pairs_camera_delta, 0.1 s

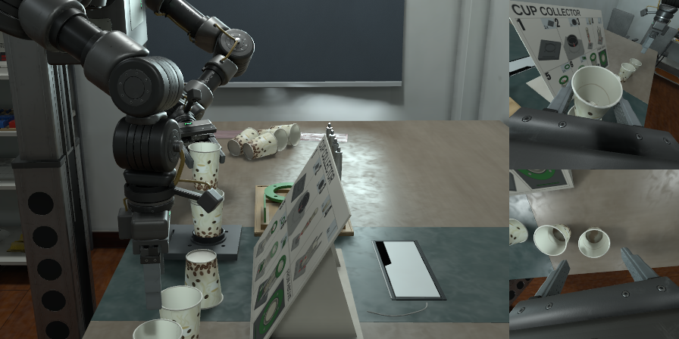R -142 163 906, 0 95 33, 10 33 -94, 90. L -105 -22 1347, 43 57 -70, -89 15 -43, 62. Base. Camera 625, -1 -94 -33

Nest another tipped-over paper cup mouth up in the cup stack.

R: position x=+0 y=+0 z=+0 | L: position x=+0 y=+5 z=+2 grip=-1 | base forward=+0 left=+0 turn_left=+0.0
